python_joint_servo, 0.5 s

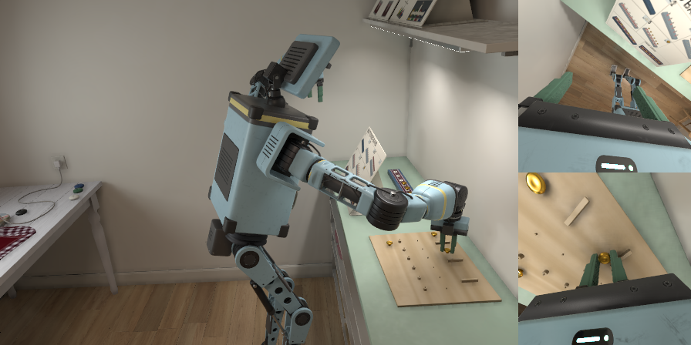R joints 75 60 -66 83 -106 82 -21, 503 -445 841, 0 0 -100, 67 -74 0, 21. L joints 148 62 -92 107 118 -115 51, 380 338 1249, 0 0 -100, 0 -100 0, 110. Torso joints 462. Base. Camera -387 -1434 1670, 23 90 -37, 95 -29 -10
right.servo_j([1.307, 1.039, -1.148, 1.444, -1.848, 1.425, -0.371])
right.gripper.move(0.021)
left.servo_j([2.588, 1.083, -1.602, 1.865, 2.065, -2.007, 0.887])
left.gripper.move(0.110)
torso.move(0.462)
base.move(0.000, 0.000, 0.000)

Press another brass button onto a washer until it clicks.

right.servo_j([1.294, 1.183, -1.101, 1.555, -1.790, 1.460, -0.199])
right.gripper.move(0.000)
left.servo_j([2.588, 1.083, -1.602, 1.865, 2.064, -2.007, 0.886])
